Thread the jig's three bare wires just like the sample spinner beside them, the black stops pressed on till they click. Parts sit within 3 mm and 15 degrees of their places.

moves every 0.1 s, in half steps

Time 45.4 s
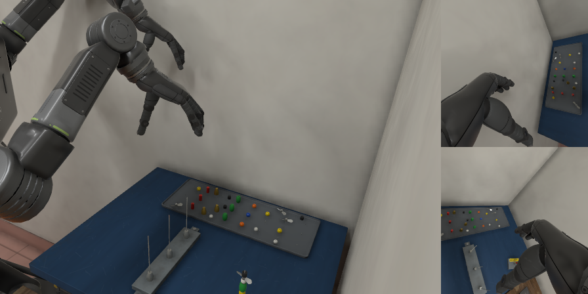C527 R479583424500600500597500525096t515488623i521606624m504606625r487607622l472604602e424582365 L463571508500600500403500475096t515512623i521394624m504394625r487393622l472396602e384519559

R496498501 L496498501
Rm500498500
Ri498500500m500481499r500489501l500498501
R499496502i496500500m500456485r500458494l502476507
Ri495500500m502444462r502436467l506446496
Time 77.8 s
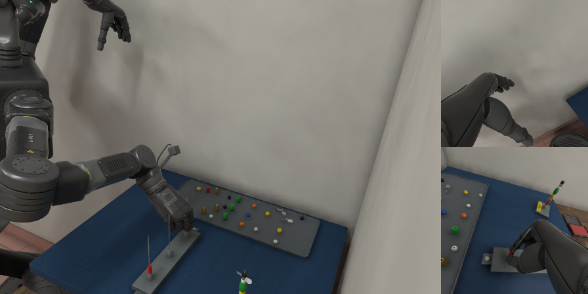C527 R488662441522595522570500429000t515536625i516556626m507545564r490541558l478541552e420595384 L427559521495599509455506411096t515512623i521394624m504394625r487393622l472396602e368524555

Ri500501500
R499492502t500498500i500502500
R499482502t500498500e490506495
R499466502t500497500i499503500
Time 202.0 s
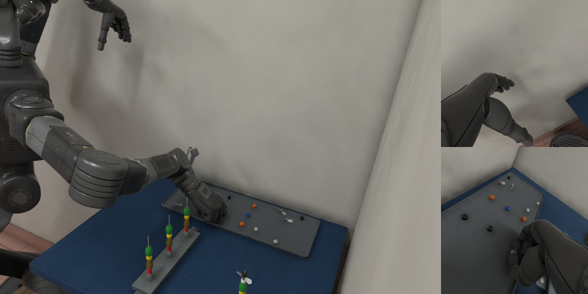C527 R505675466506599516593500463001t518534606i519556608m506544570r490540562l479540556e446600401 L428559521495599509455506411096t515512623i521394624m504394625r487393622l472396602e368524555

R498486501
R498472499m500501498r500501498l500500498
R496460495
R491442490
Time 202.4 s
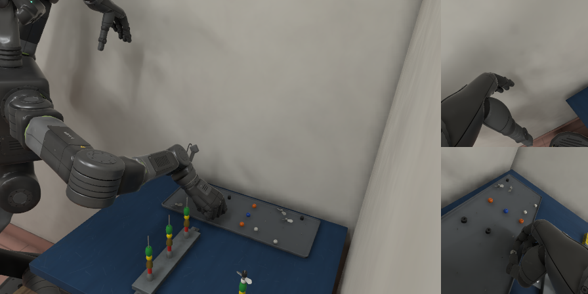C527 R505671466506599516593500463001t518534606i519556609m506544567r490541559l478540554e444600400 L428559521495599509455506411096t515512623i521394624m504394625r487393622l472396602e368524555

R484424480
R477408471
R475400466
R472400462500500500500
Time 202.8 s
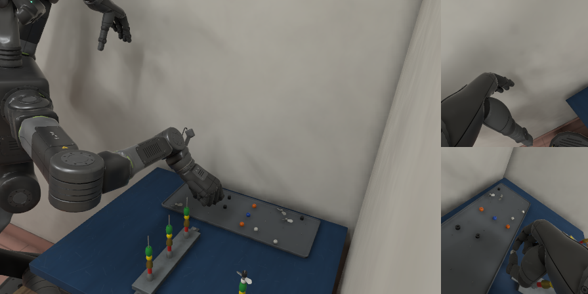C527 R502657461506599516593500463001t518534606i519556609m506545567r490541559l478540553e437597393 L428559521495599509455506411096t515512623i521394624m504394625r487393622l472396602e368524555

R469400459
R463410451e439504462
R455424438500500500500e425516457
R454452434
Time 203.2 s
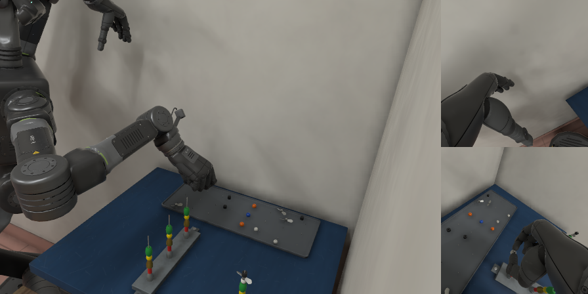C527 R494637450507598516593500463001t518534606i519556609m506545567r490541559l478540553e425598386 L428559521495599509455506411096t515512623i521394624m504394625r487393622l472396602e368524555

R457478440
R469502459
R484518480
R496520495
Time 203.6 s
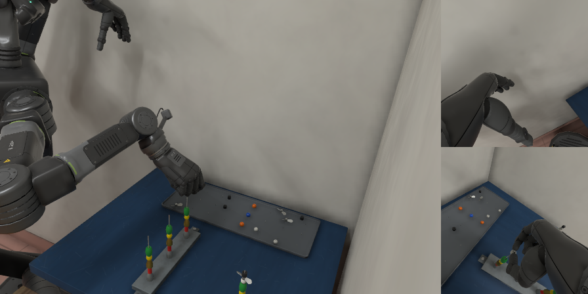C527 R488636441507598516593500463001t518534606i519556609m506545567r490541559l478540553e413600381 L427559521495599509455506411096t515512623i521394624m504394625r487393622l472396602e368524555

R501512502
hold
hold
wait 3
R503500503
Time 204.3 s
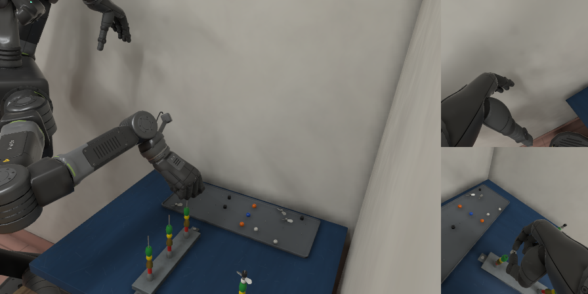C527 R488638441506598516593500463001t518534606i519556609m506545567r490541559l478540553e412600381 L427559521495599509455506411096t515512623i521394624m504394625r487393622l472396602e368524555

hold
hold
hold
R501498502498500499500
R502498501495500497500
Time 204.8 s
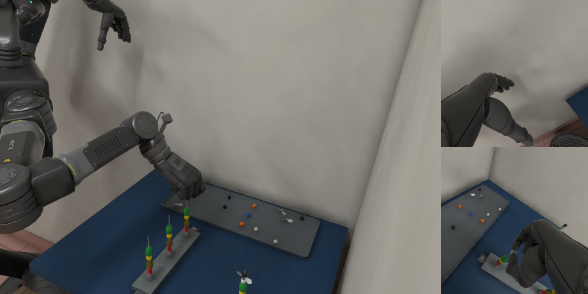C527 R488638441507599516593500463001t518534606i519556609m506545567r490541559l478540553e412600381 L427559521495599509455506411096t515512623i521394624m504394625r487393622l472396602e368524555

R502502501
R503504503
R501508502
R501510502
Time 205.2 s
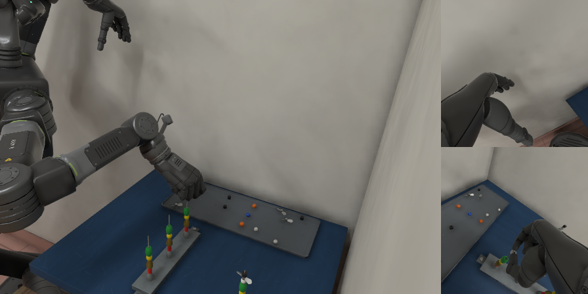C527 R489639441508599514593498463001t518534606i519556609m506545567r490541559l478540553e413599381 L427559521495599509455506411096t515512623i521394624m504394625r487393622l472396602e368524555

R499514502
R499518504
R501524502
R501530502t500504499i501495497e495506497
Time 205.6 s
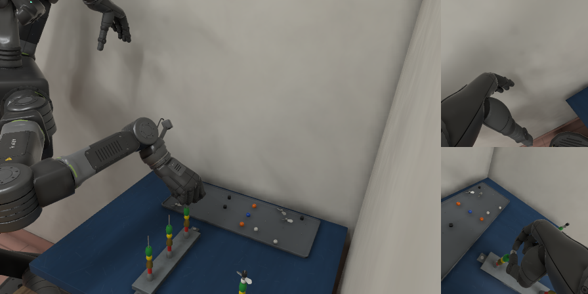C527 R489643441508599514593498463001t518534606i519556609m506545567r490541559l478540553e413599381 L427559521495599509455506411096t515512623i521394624m504394625r487393622l472396602e368524555

R501528502
R501520502
hold
R499502502
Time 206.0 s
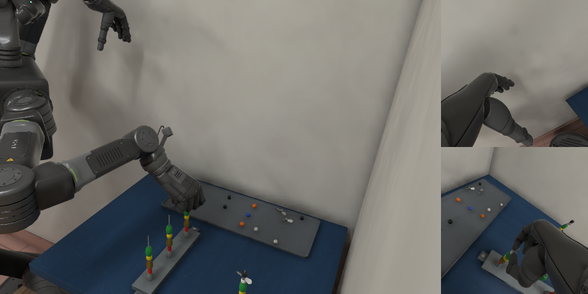C527 R489647441508599514593498463001t518534607i519555608m506545567r490541559l478540553e412600381 L427559521495599509455506411096t515512623i521394624m504394625r487393622l472396602e368524555

hold
hold
hold
Rt500502499i500498499
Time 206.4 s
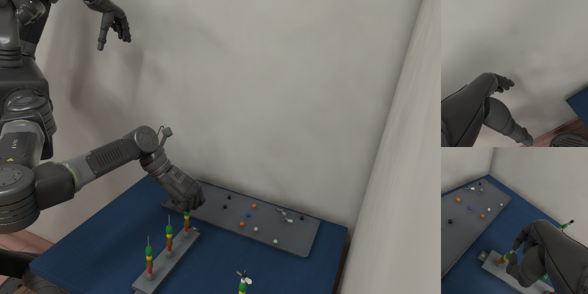C527 R488647441508599514593498463001t518534607i519555608m506545567r490541559l478540553e412600381 L428559521495599509455506411096t515512623i521394624m504394625r487393622l472396602e368524555

R501496504t500501500i500499500
R501494504t500499500i500501500
R501492502t500498500i500502500
R501482502t500497500i500503500
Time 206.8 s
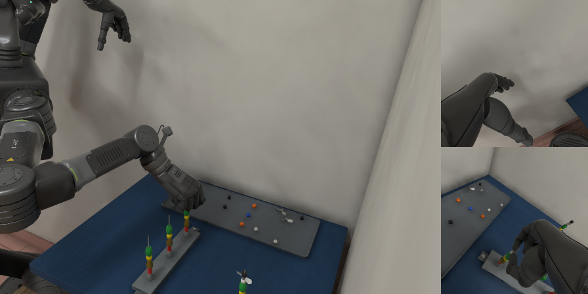C527 R489647441508599514593498463002t518533607i519556609m506545567r490541559l478540553e412600381 L427559521495599509455506411096t515512623i521394624m504394625r487393622l472396602e368524555

R501470502t500495501i499507500m500500502r500500501l500500501
R501450504t500492500i499511499m500499504r500499504l500499502
R505438503t499494499i498509499m500499505r500499505l501498503
R526444503500502500500t500497499m500499505l501498503
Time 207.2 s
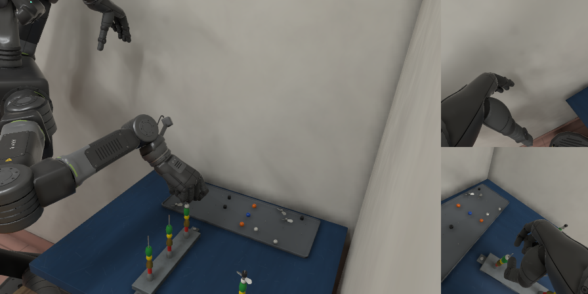C527 R489638441508599514593498463014t517526607i518566608m506544570r490540563l478539555e413600381 L427559521495599509455506411096t515512623i521394624m504394625r487393622l472396602e368524555

R551464504500504500500i499501500
R578496504501504502500t500501500m500500502r500500502l500500502
R594524502501504502500
R601548502500504500500
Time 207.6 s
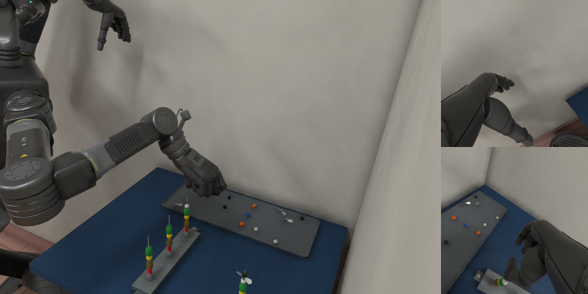C527 R502636441507599515592499461014t517526607i517568608m506543574r490540565l479538558e423598385 L427559521495599509455506411096t515512623i521394624m504394625r487393622l472396602e368524555

R597560503499506498500l500501501
R594566502499506498500
R592564502501506498500
R594564502
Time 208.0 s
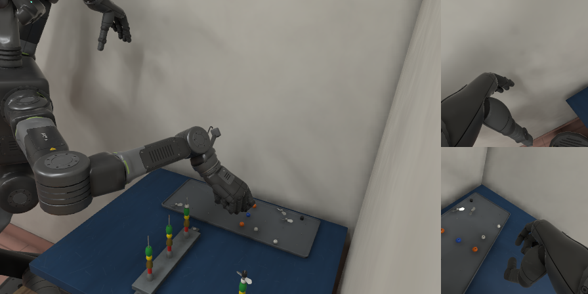C527 R521648441507599515591500458014t517527606i517568608m506543574r490540566l478539559e435597392 L428559521495599509455506411096t515512623i521394624m504394625r487393622l472396602e368524555

R594566502500504500500
R594566500500506500500e567502557
R592566500
R584556501499506498500
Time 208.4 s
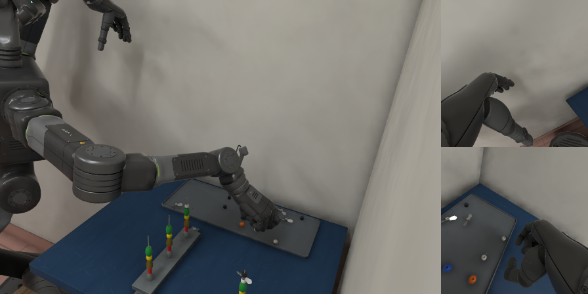C527 R539661441507599515589501455014t517527606i517568608m506543574r490540566l478539559e448597403 L428559521495599509455506411096t515512623i521394624m504394625r487393622l472396602e368524555

R569552501499504498500
R548542500
R527532498
R510518499499502498500
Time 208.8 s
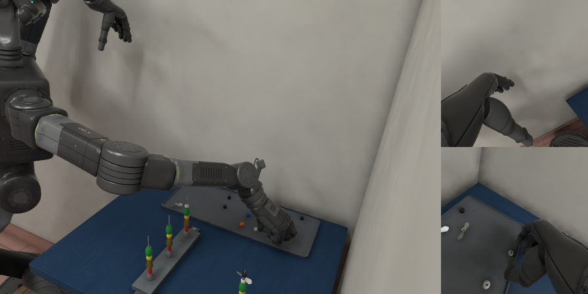C527 R550670441507599515589501454014t517527606i517568608m506543574r490540566l478539559e455600413 L428559522495599509455506411096t515512623i521394624m504394625r487393622l472396602e368524555

hold
hold
hold
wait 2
R496496499
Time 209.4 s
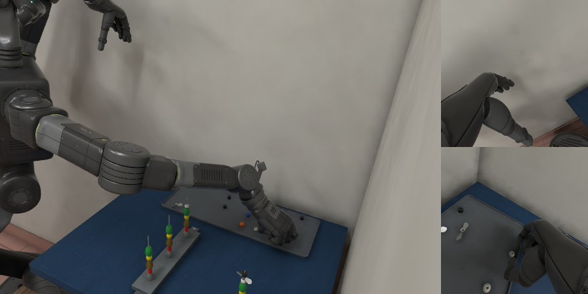C527 R551671441508599515588500453014t517527606i517568608m506543574r490540566l478539559e456601413 L428559521495599509455506411096t515512623i521394624m504394625r487393622l472396602e368524555

hold
R496496499
hold
hold
R500502500500498500500t500501499i500499499
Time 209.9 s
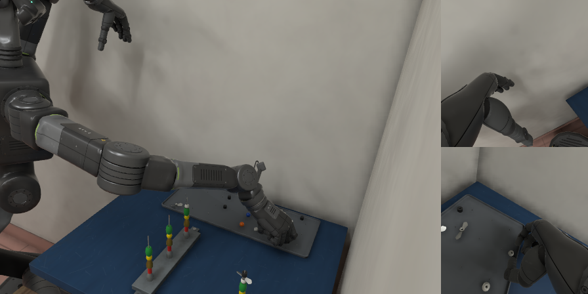C527 R550671441508599515588500453014t517527606i517568608m506543574r490540566l478539559e455601413 L428559521495599509455506411096t515512623i521394624m504394625r487393622l472396602e368524555

R501508498t500503499i500496499m500500499r500500499l500500499
R502516499t500501500i500499500m500500501r500500501l500500501
R500520500t500502499i500497499m500500499r500500499l501500500
R498514501t500500501i500500501m500500501r500500501l501500501
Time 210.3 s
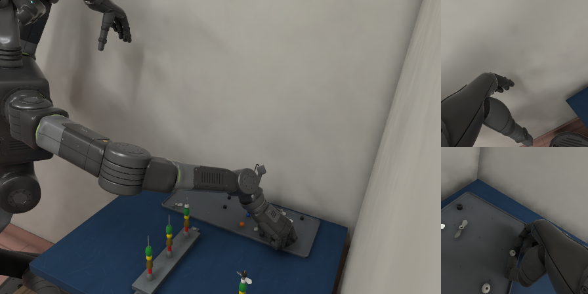C527 R551674441508599515589500454011t517528606i517566607m506543574r490540566l478539559e456602414 L428559521495599509455506411096t515512623i521394624m504394625r487393622l472396602e368524555

Rt500501500i500498500r500500499
Rt500499501i500500501r500500501
hold
Ri500501500
Rt500505500i500495500
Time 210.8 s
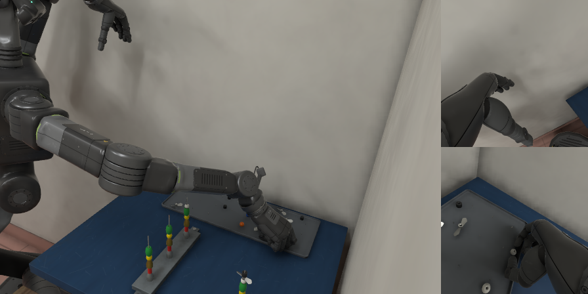C527 R551675440508599515589500454011t517528606i518565608m506543574r490540566l479539560e456602414 L428559521495599509455506411096t515512623i521394624m504394625r487393622l472396602e368524555

hold
hold
Ri501494500
Rt500501500i501494500
